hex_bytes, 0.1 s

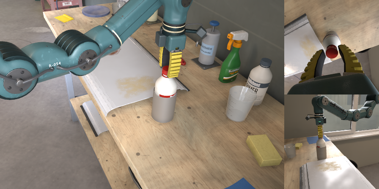R 101 455 703, 0 100 0, 32 0 -95, 43. Camera 645, 3 62 79, 100 -4 0

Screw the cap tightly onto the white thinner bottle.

8008008007FF7F9801F67
